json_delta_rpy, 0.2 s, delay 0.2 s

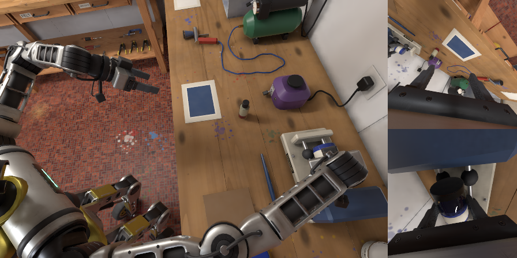R 640 -553 105, 49 -10 -86, -63 64 -44, 63. L 491 18 222, 56 -43 -71, 36 90 -25, 82. Camera 292 -383 717, 28 33 -90, 62 -78 -9

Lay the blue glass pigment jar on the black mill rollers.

{"right": {"position": {"x": 0.1, "y": -0.2, "z": -1.0}, "grip": 0.48}}
